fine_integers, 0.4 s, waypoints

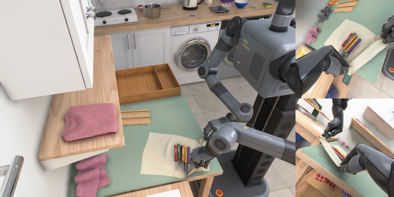R 308 110 864, 49 8 -87, 86 11 50, 0, tips 15 39 124, 24 49 125, 6 53 126, -12 46 120. L 395 254 887, -24 14 -96, -83 49 27, 0, tips 14 -39 124, 24 -49 125, 6 -51 127, -14 -42 56. Base. Camera 681 720 1699, -9 -76 -64, -99 16 -5
30836,10980,86382,18088,20735,5660,0,1470,3937,12445,2367,4937,12456,560,5288,12623,-1246,4560,11973,39498,25433,88707,14729,-25923,-3577,0,1420,-3889,12419,2367,-4943,12461,560,-5114,12655,-1352,-4243,5627,0,0,0

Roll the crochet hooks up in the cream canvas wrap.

31669,10255,87063,18988,20949,4618,0,1879,6265,11563,2283,3827,12008,560,4447,12186,-1276,4643,12066,39622,25474,88786,14735,-25925,-3586,0,1863,-5857,11707,2283,-3927,12019,560,-3968,12026,-1337,-4209,5694,-1,1,4
